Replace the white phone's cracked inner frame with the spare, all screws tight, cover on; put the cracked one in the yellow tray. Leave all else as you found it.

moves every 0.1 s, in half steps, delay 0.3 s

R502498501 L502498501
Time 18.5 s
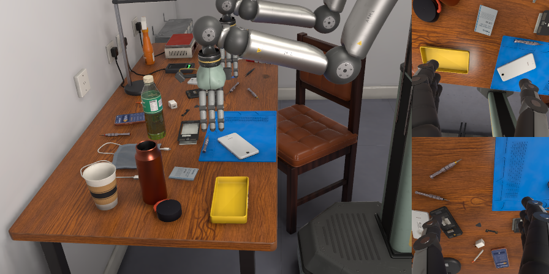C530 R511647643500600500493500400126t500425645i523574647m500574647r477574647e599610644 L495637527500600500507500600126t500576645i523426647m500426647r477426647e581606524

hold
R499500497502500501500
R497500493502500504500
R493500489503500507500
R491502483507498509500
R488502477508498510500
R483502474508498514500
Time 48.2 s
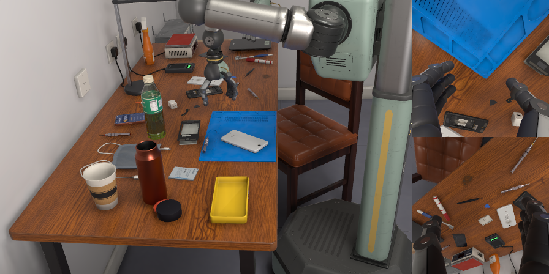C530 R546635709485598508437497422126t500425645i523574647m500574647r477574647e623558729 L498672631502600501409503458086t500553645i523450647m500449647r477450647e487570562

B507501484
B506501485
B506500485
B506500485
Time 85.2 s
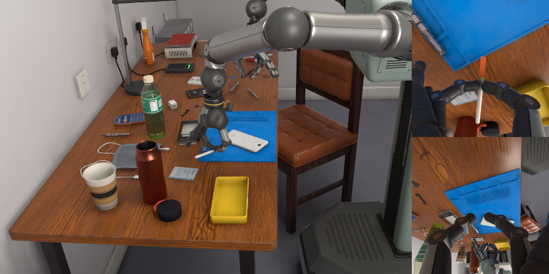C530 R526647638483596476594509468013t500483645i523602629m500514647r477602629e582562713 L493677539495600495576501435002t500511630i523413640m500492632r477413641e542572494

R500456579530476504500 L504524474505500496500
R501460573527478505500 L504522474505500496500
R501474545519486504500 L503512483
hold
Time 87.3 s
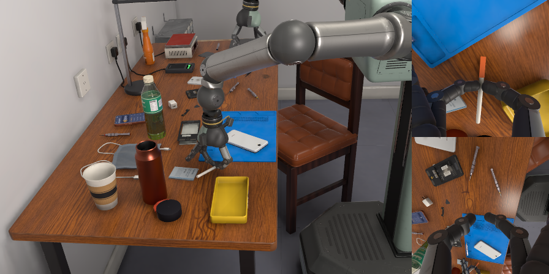C530 R526635661483598501598517496013t500483645i523602629m500514647r477602629e588554713 L493685531499600500576500434002t500511630i523399630m500492632r477406636e544577489

L503504499
L503504499
L503504499
L503504499
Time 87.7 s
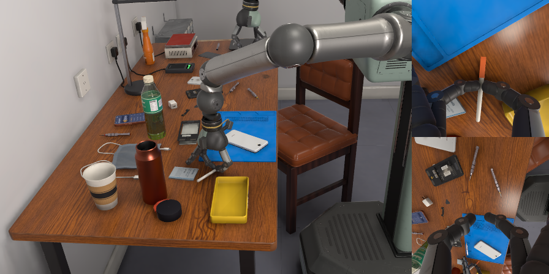C530 R526635661483598501598517496013t500483645i523602629m500514647r477602629e588554713 L493688532500600500576500435002t500511630i523399631m500492632r477406636e543579489

hold
hold
Lt500498499i500499499m500503498r500499499
Lt500500499i500501500m500501500r500499500
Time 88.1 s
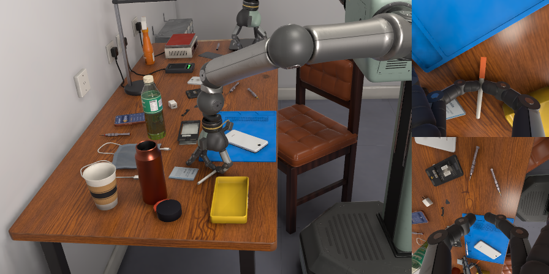C530 R526635661483598501598517496013t500483645i523602629m500514647r477602629e588554713 L493688532500600500576500435002t500511630i523399631m500492632r477406636e543579489

L503500499t500501500i500500501m500499500
hold
Lt500502500i500499500m500498500r500501501
Lt500502500m500498500
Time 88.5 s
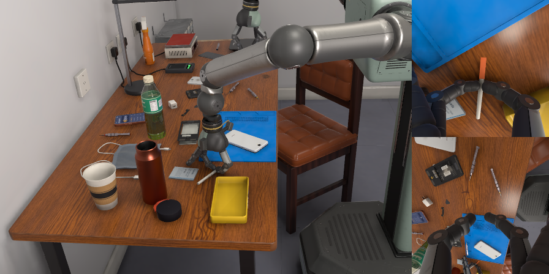C530 R526635661483598501598517496013t500483645i523602629m500514647r477602629e588554713 L493688532500600500576500435002t500512630i523400631m500492632r477406636e543580489

Lt500506500m500494500
Lt500507499i500499500m500492499r500497498
Lt500505499i500499499r500498498
Lr500491492
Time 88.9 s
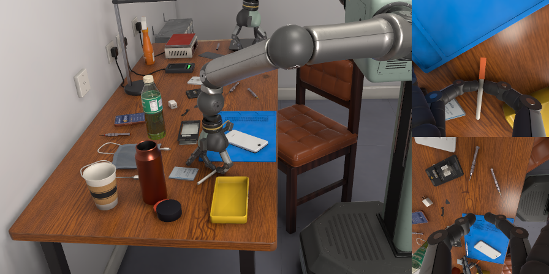C530 R526635661483598501598517496013t500483645i523602629m500514647r477602629e588554713 L493689532500600500576500435010t500515630i523399630m500488631r477405636e543580489

Li500499499r500490491
Lr500492493
hold
Lr500499499
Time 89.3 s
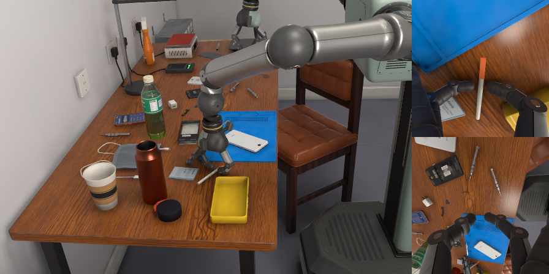C530 R526635661483598501598517496013t500483645i523602629m500514647r477602629e588554713 L493689532500600500576500435018t500519629i523399631m500483631r477399631e543580489

L501494498
L501486498
L503466499
L503438499
L501440498e508462498
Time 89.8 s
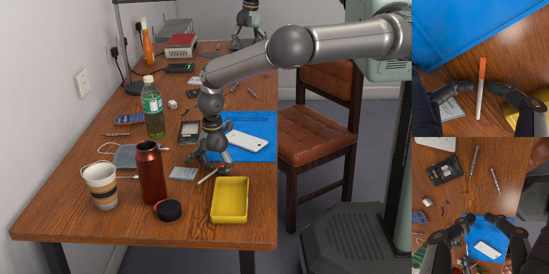C530 R526635661483598501598517496013t500483645i523602629m500514647r477602629e588554713 L493688532500600500576500435019t500519629i523399631m500483631r477398630e543579489

L501468498e502478504
L502492501
hold
hold
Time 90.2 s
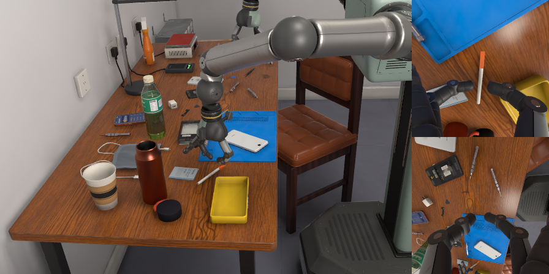C530 R526635661483598501598517496013t500483645i523602629m500514647r477602629e588554713 L494678531500600500576500435019t500519629i523399631m500483631r477399630e545573488

hold
Li500498498
Lt500506507i500502501m500494506r500502502
Lt500523516i500511507m500477515r500511508
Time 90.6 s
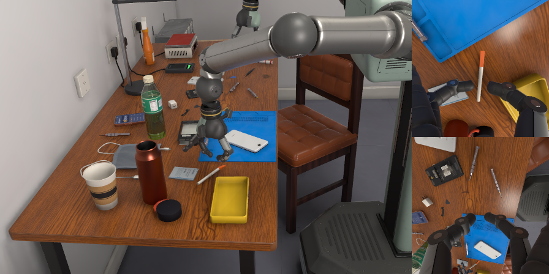C530 R526635661483598501598517496013t500483645i523602629m500514647r477602629e588554713 L493678532500600500576500435019t500519629i523399631m500483631r477399630e545573488

Lt500541517i500518512m500457517r500520513
Lt500547510i500520511m500452509r500521513
Lt500536502i500513506r500517509
Lt500522497i500505501m500483497
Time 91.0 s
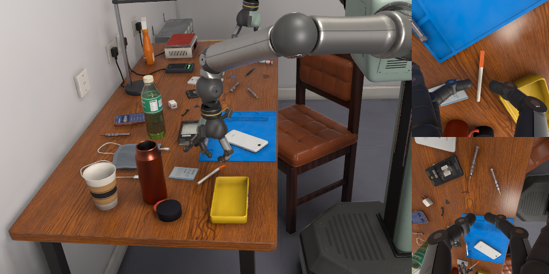C530 R526635661483598501598517496013t500483645i523602629m500514647r477602629e588554713 L493678532500600500576500435060t500538644i523412641m500460646r477409638e545573488

Li500499498r500505502
Li500497497m500498499
L503494502499506502500t500500499i500498497m500501500r500503500
L517474522499528502500t500496500i500503497m500505500r500506500
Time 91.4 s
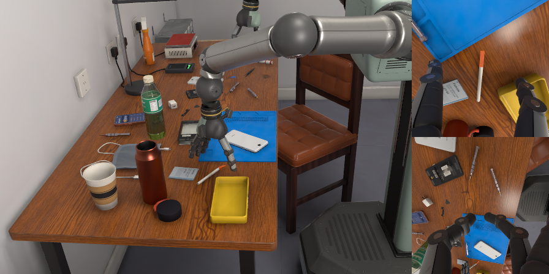C530 R526635661483598501598517496013t500483645i523602629m500514647r477602629e588554713 L493678532500600500576500435126t500574646i523430650m500427647r477425647e545573488

L529452545500550500500t500492500i500506498m500508500r500508500
L535442555500562500500t500490500i500508499m500510500r500509500
L536446556500564500500t500490499i500509499m500510499r500510499
L534468553498560499500t500492499i500510499m500511499r500510499e499464530
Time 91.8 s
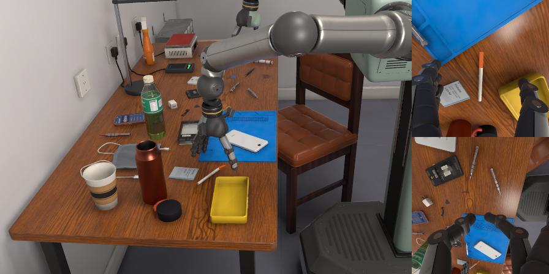C530 R526635661483598501598517496013t500483645i523602629m500514647r477602629e588554713 L496674535500600500566500425124t500572645i523431648m500430647r477430647e545569489

L531488549498556499500t500493500i500504500m500504500r500503500
L531498546500552500500t500494500i500504500m500504500r500503500
L531500549500552500500t500501501m500504501r500503501
L531498549500552500500t500487502i500511501m500512501r500512501
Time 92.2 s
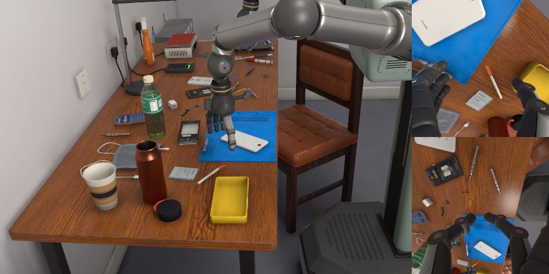C530 R526635661483598501598517496013t500483645i523602629m500514647r477602629e588554713 L504665548500600499521500402099t500560645i523443647m500444646r477443647e545561495

L531500549500554500500t500501499i500501500m500501500r500502500
L533512550500558500500t500498499e490492541
L534522553500560500500
L536526554500564500500t500500499
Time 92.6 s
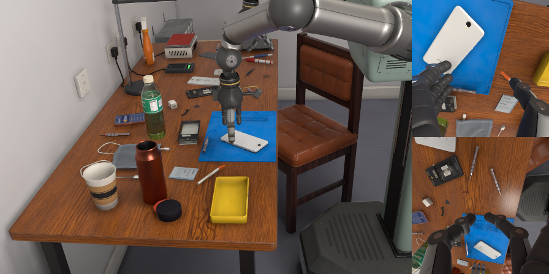C530 R526635661483598501598517496013t500483645i523602629m500514647r477602629e588554713 L509665558499600500485500401087t500555647i523449647m500450647r477449648e544560501

L532526552500560500500
L519516530500536500500
L509504508
hold
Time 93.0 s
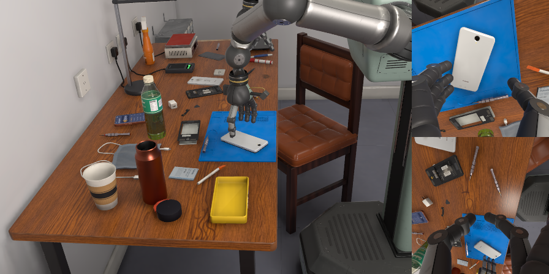C530 R526635661483598501598517496013t500483645i523602629m500514647r477602629e588554713 L517671570499600500438499421091t500556645i523446647m500447647r477446647e541560511

hold
hold
hold
L500500500
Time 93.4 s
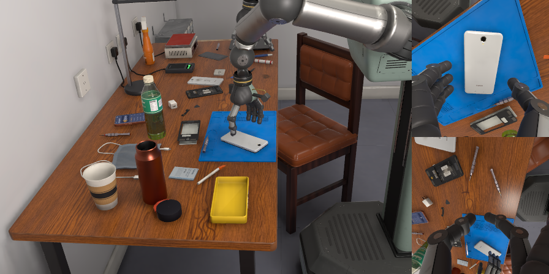C530 R526635661483598501598517496013t500483645i523602629m500514647r477602629e588554713 L518672572499600500434499425091t500556645i523446647m500447647r477446647e541560512

hold
hold
hold
L501518498503500499500
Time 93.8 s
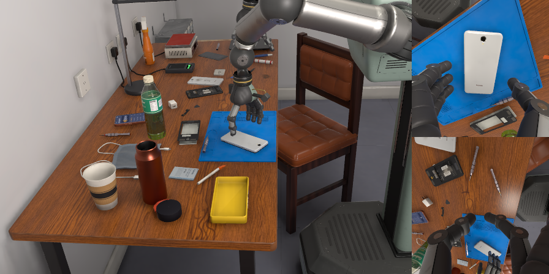C530 R526635661483598501598517496013t500483645i523602629m500514647r477602629e588554713 L518672572499600500435499424091t500556645i523446647m500447647r477446647e541560512

L501536498504500498500
L501544498504500498500e490528506
L501542498504500498500
L501530498
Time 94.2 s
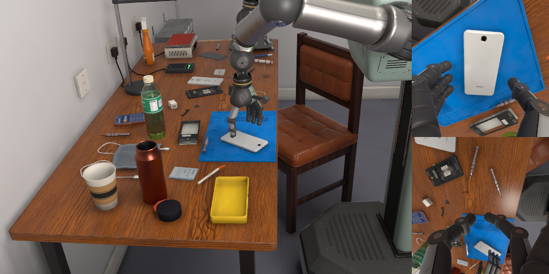C530 R526635661483598501598517496013t500483645i523602629m500514647r477602629e588554713 L518676572500600501434501425091t500556645i523446647m500447647r477446647e540563512

L501518498
L501512498
L504512498
hold
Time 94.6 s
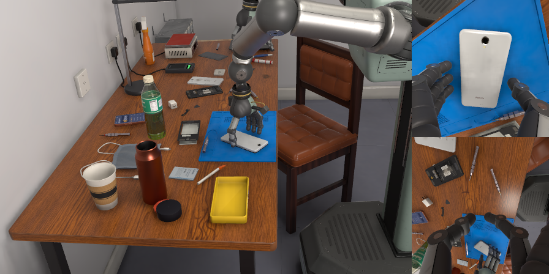C530 R526635661483598501598517496013t500483645i523602629m500514647r477602629e588554713 L518683572502600503434503425091t500556645i523446647m500447647r477446647e538567512

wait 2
Lt500495500i500503500m500504500r500503500
Lt500492500i500507500m500507500r500506500
Lt500489500i500510500m500510500r500509500
Lt500490500i500511500m500511500r500511500
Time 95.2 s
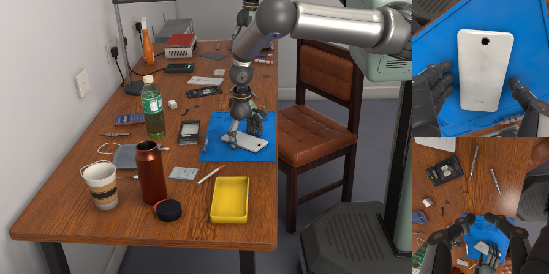C530 R526635661483598501598517496013t500483645i523602629m500514647r477602629e588554713 L518684572501600502434503425088t500554645i523447647m500448647r477447647e538568513

Lt500492500i500510500m500505500r500511500
Lt500501500i500505500m500501500r500505500
Lt500503500i500500499m500501500r500499500
L501500498t500498500i500501500m500503500r500501500
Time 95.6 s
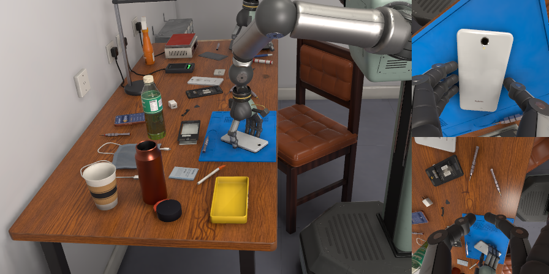C530 R526635661483598501598517496013t500483645i523602629m500514647r477602629e588554713 L518684572501600502434503425073t500548645i523457647m500457647r477457647e538568513

Lt500494500m500504500
Lt500495500m500503500r500503499
Lt500493500i500505500m500505500r500505499
Lm500506500r500505500
hold
Lt500493500
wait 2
L501498498
L501494498
L501492498
L501492498
L503488499
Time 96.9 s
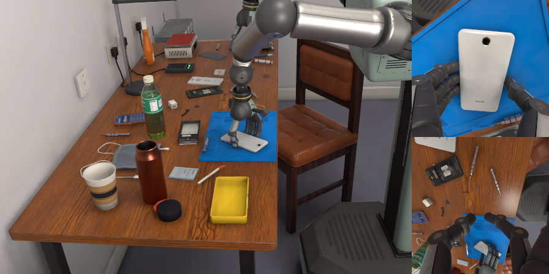C530 R526635661483598501598517496013t500483645i523602629m500514647r477602629e588554713 L518684572501600503434503425072t500548645i523458647m500459647r477458647e538568513

L504482498
L502478497
L501478498
L501480498
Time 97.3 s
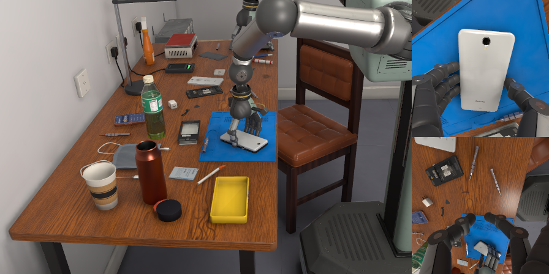C530 R526635661483598501598517496013t500483645i523602629m500514647r477602629e588554713 L518682572501600503434503425072t500548645i523458647m500459647r477459647e539567512

L503482499
L503488499
hold
hold
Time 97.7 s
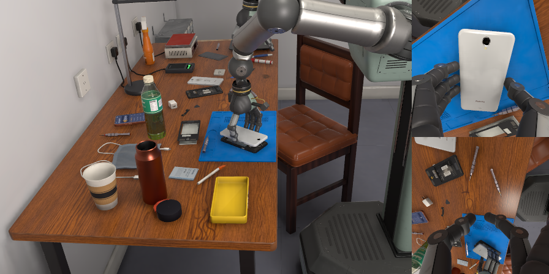C530 R526635661483598501598517496013t500483645i523602629m500514647r477602629e588554713 L518678572501600503434503424072t500548645i523458647m500459647r477459647e539564511

L508494533
L515490569e491500562
L521492594e490502583
L522498599e493510586
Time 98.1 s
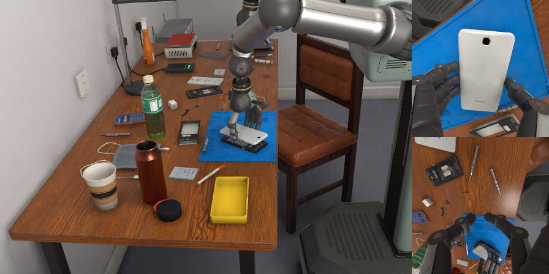C530 R526635661483598501598517496013t500483645i523602629m500514647r477602629e588554713 L518677572501600503435503424072t500548645i523458647m500459647r477459647e539564513

L520512579
L513522552
L510526538
L510526534
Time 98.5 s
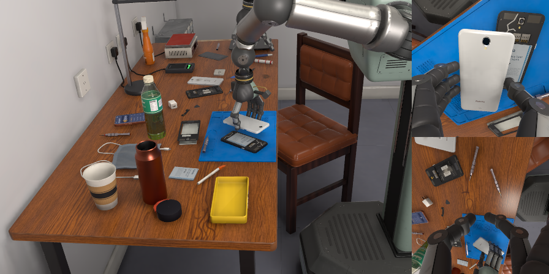C530 R526635661483598501598517496013t500483645i523602629m500514647r477602629e588554713 L523677594502600502434503425072t500548645i523458647m500459647r477459647e538566530

L506518522
L503512507
L501508498
L502508497
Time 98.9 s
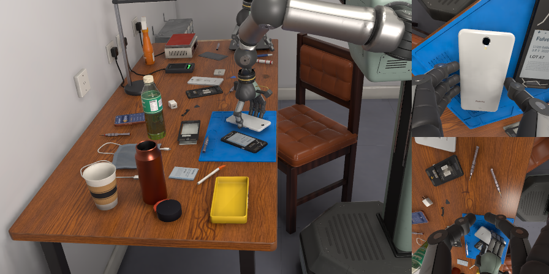C530 R526635661483598501598517496013t500483645i523602629m500514647r477602629e588554713 L524683602502600502434503425072t500548645i523458647m500459647r477459647e537571537

hold
L501500498
hold
hold
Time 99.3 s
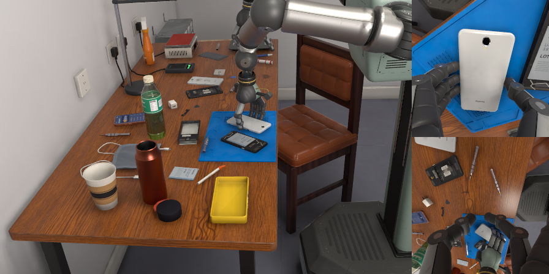C530 R526635661483598501598517496013t500483645i523602629m500514647r477602629e588554713 L524684602501600503434503425072t500548645i523458647m500459647r477459647e537572538

Lt500495500i500503500m500503500r500503500
Lt500498500i500501500m500501500r500501500
Lt500501500i500499500m500499500r500499500
hold
Lt500501500i500499500m500499500r500499500
Lt500501500i500498500m500499500r500499500
Lt500503500i500497500m500497500r500497500
Lt500505500i500493500m500493500r500493500
Lt500503500
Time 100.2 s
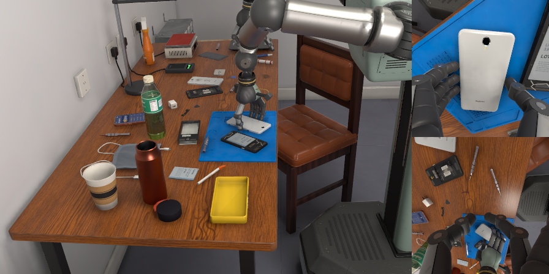C530 R526635661483598501598517496013t500483645i523602629m500514647r477602629e588554713 L524684602501600503434503425075t500550645i523457647m500457647r477457647e537572538

Lt500501500
Lt500498500
hold
hold
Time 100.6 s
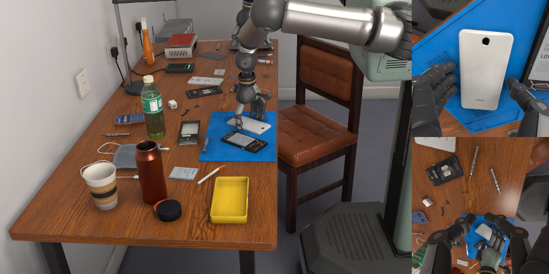C530 R526635661483598501598517496013t500483645i523602629m500514647r477602629e588554713 L524684602501600503434503425084t500552645i523450647m500451647r477451647e537572538

hold
L501488498
L501472498
L504440498
L503420499e513448489
L502442497e511462497
hold
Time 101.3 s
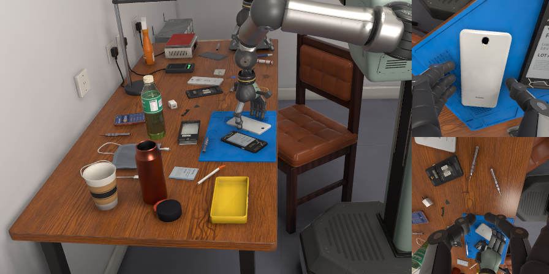C530 R526635661483598501598517496013t500483645i523602629m500514647r477602629e588554713 L524680602502600502434503425084t500552645i523450647m500451647r477451647e538568536

L501498498
hold
Li500499500r500499500
Lt500504501i500491500m500496500r500491500
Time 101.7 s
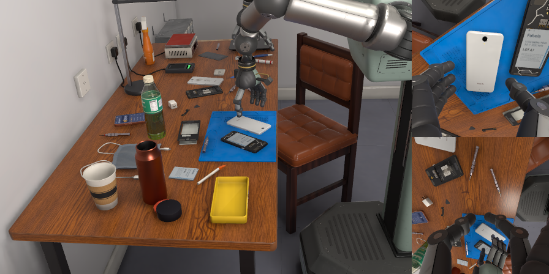C530 R526635661483598501598517496013t500483645i523602629m500514647r477602629e588554713 L524671602501600502434503425084t500552645i523450647m500451647r477451647e539563535

Lt500512502i500479498m500488501r500478498
Lt500516502i500458489m500481501r500462492
Lt500518500i500459485m500480500r500462487
Lt500512499i500474488r500474488
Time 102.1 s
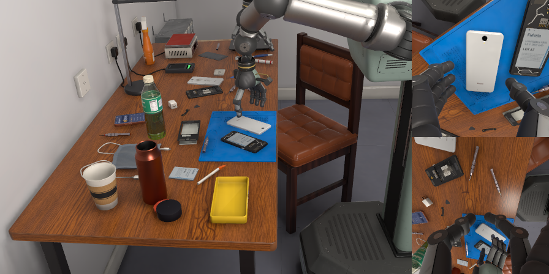C530 R526635661483598501598517496013t500483645i523602629m500514647r477602629e588554713 L524671602501600503434503425092t500556646i523441647m500446647r477441647e539563535

Lt500509498i500488492m500495499r500487491
Li500494495r500491493
Lr500496496
L499498497500504500500t500499500m500501500r500495495
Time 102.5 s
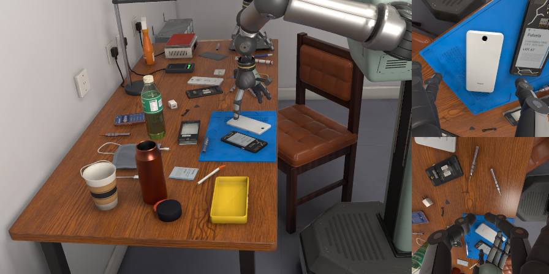C530 R526635661483598501598517496013t500483645i523602629m500514647r477602629e588554713 L524671602501600503434503425126t500573646i523401633m500426647r477402634e539563535

L495496492501522498500t500494500m500505500
L488494488501542498500t500491500m500508500
L483492485501552498500t500490499m500510499
L483492485501554498500t500490499m500510499
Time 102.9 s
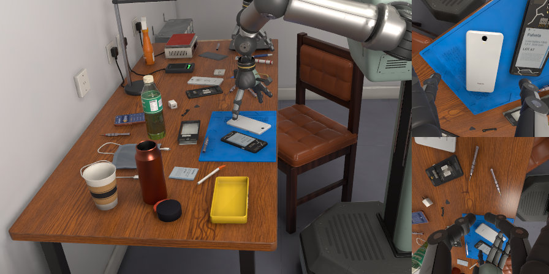C530 R526635661483598501598517496013t500483645i523602629m500514647r477602629e588554713 L524671601502600503429503429126t500573645i523398630m500429647r477402633e539562535

L486494485501554498500t500492500m500510500e508482507
L486494485501554498500t500493500m500510500e508480510
L485492486501554498500t500494500m500511500
L485492486501554498500t500494500m500511500
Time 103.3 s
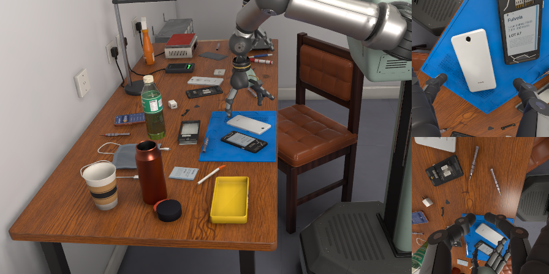C530 R526635661483598501598517496013t500483645i523602629m500514647r477602629e588554713 L520669599505600502409505458104t500562645i523398629m500440647r477402633e541559535

L485494486499554497500t500493500m500511496
L486494485499554497500t500492500m500511491
L485492486499554497500t500491500m500511487
L483492485499556497500t500491497m500510488e503498514
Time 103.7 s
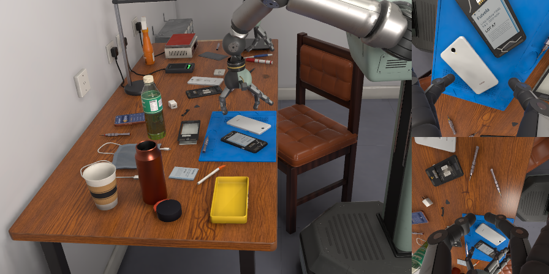C530 R526635661483598501598517496013t500483645i523602629m500514647r477602629e588554713 L516668595507600500400507503082t500555645i523398629m500455646r477402633e542555538

L484496484498558499500t500491494m500510492e498510508
L484498484498560499500t500491491m500510497e497512510
L483498485498562499500t500491488m500510499e497512512
L481498484498562499500t500491489m500505500e496514511
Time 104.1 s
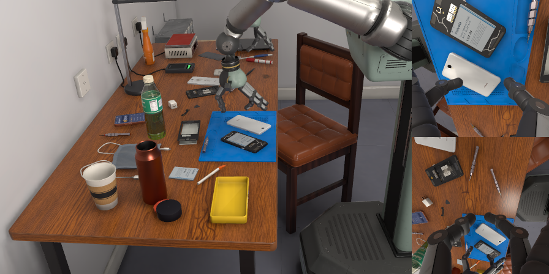C530 R526635661483598501598517496013t500483645i523602629m500514647r477602629e588554713 L513667593509600497408509538060t500546644i523398629m500468633r477402633e543554540

L484500484497562498500t500491492m500505499e493518508
L484498484497562498500t500492496m500505500e495516509
L482498483497564498500t500493499e496514507
L484500484498562499500t500494500e495512504
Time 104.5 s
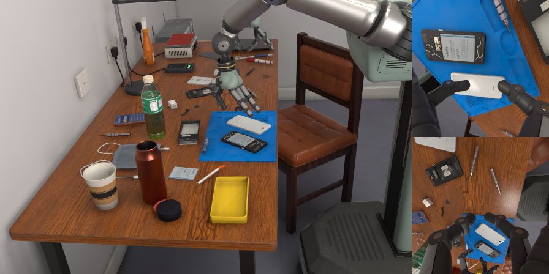C530 R526635661483598501598517496013t500483645i523602629m500514647r477602629e588554713 L508667590507599492435511575038t500533631i523398629m500478631r477402633e542557541

L483500485497562501500t500494501e498506503
L484498484497562501500e500504504
L484498484497562501500t500496500e500502500
L484498484497562501500t500496500e498504496
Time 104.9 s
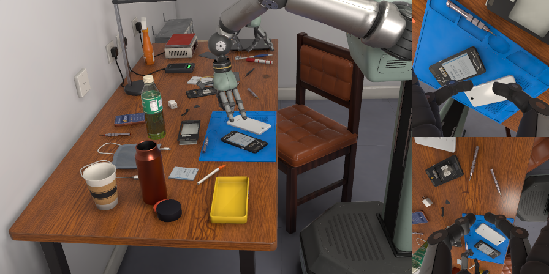C530 R526635661483598501598517496013t500483645i523602629m500514647r477602629e588554713 L504667586503599487482513598025t500525629i523398629m500482631r477402633e542559542

L482498483496562502500t500497498i500501501m500506497r500497497e497502493
L484500484496562502500t500499500i500500499m500500499r500496496e495504488
L484504484497560501500t500499499m500501499e495508485
L486510485497556501500t500499500m500497501r500496496e497504489
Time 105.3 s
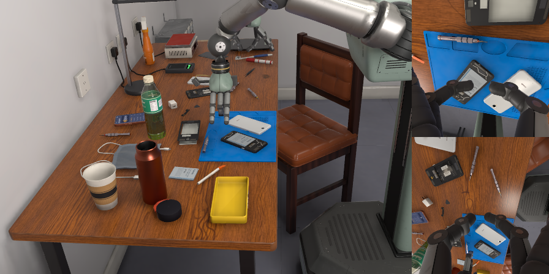C530 R526635661483598501598517496013t500483645i523602629m500514647r477602629e588554713 L500667584497599485523515596021t500521629i523398629m500483631r477402633e542558540

L486514485498554503500t500499500i500498498
L488514486498552503500i500498498
L488514486499554502500
L486514485499554502500
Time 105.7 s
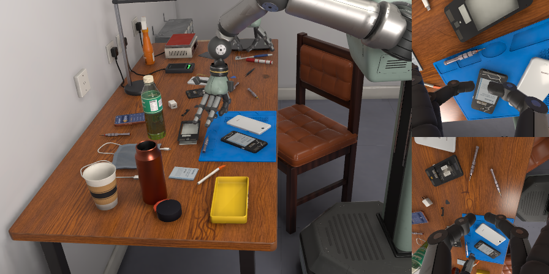C530 R526635661483598501598517496013t500483645i523602629m500514647r477602629e588554713 L496669580489598486562517577019t500520629i523401633m500483630r477403634e541558537

L487514483498554503500i500498498r500496497
L486512485498552503500i500495496
L486514485501554503500
L485514486501552503500r500496496e508484502
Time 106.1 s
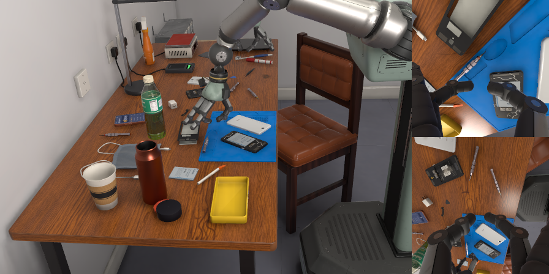C530 R526635661483598501598517496013t500483645i523602629m500514647r477602629e588554713 L492672578483598491587519545019t500519629i523402634m500482630r477403634e541557534

L493510489501538503500e513476522
Li500498498r500496497e508486518
Lr500497498
L501498498500500500500r500497497
